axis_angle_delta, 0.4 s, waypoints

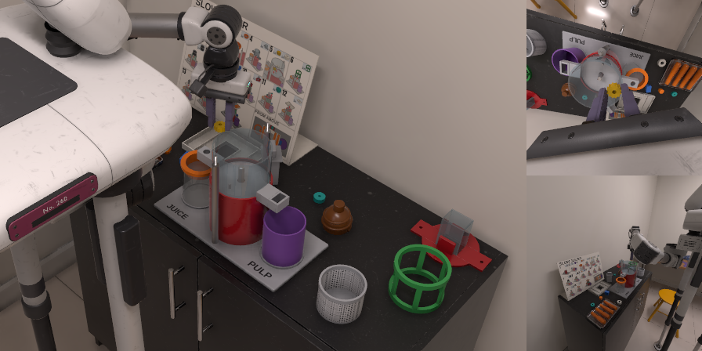R 536 35 302, 0 1 -100, -44 90 0, 25. Base. Camera -380 -844 1267, 58 48 -66, 67 -74 5

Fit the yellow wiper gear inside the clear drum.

position: -0.6 -3.5 -1.0; rotation: -0.01 -0.01 -1.00 25.8; gripper: 2.1
base: 0.0 0.0 0.0
